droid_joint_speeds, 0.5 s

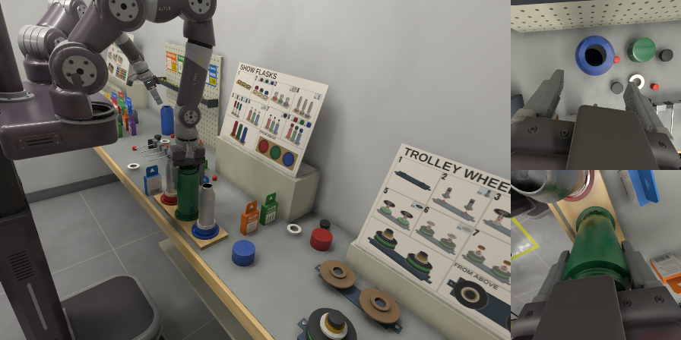R joints 14 37 30 124 0 -11 -88, 292 -243 138, 0 0 -100, 97 -26 0, 70. L joints 40 53 36 38 30 43 -76, 547 501 196, 39 -11 -92, -27 -96 1, 88. Torso joints 853. Base. Camera -97 -918 598, 63 62 -46, 74 -67 10

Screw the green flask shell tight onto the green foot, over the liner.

[0.00, -0.01, 0.03, -0.01, -0.01, -0.01, 1.99, 0.40, 0.00, 0.00, 0.00, 0.00, 0.00, 0.00, 0.00, 0.07, 0.000, 0.000, 0.000, 0.000]
